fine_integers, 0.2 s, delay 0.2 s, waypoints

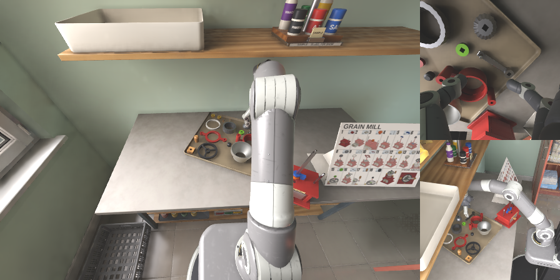R 663 -141 939, -9 -9 -99, 15 -99 7, 73, tips 0 -56 176, 30 125 157, 0 41 170, -30 125 157. Base. Camera 20 154 1504, 68 -3 -73, -4 -100 0
66303,-14097,93933,30505,2320,-1553,7275,0,-5554,17563,3034,12454,15704,0,4051,17028,-3034,12485,15652,0,0,0

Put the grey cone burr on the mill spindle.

73535,-12281,91064,30902,729,-560,5387,0,-4069,16814,3034,12413,15733,0,3432,16472,-3034,12389,15748,4,0,-1
